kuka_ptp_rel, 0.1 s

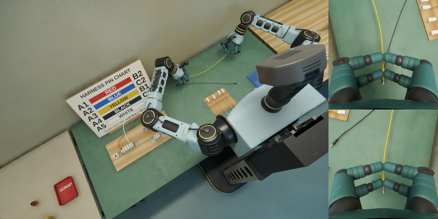R joints 57 55 -59 84 103 -85 10, 495 -234 74, -11 52 -85, 98 22 1, 0, tips 19 -6 109, 19 7 109, -19 7 109, -19 -7 109. L joints 65 35 -69 84 97 -78 27, 501 66 73, -13 -51 -85, -97 26 -1, 0, tips 19 6 108, 19 -7 109, -19 -7 108, -19 7 108. Torso joints 639. Base. Camera -29 397 1056, 39 -11 -92, -51 -85 -12

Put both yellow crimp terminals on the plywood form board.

R: PTP_REL {A1 -0.02, A2 0.05, A3 0.02, A4 0.08, A5 0.00, A6 0.02, A7 0.03}
L: PTP_REL {A1 -0.01, A2 0.04, A3 0.01, A4 0.08, A5 -0.01, A6 0.01, A7 0.04}
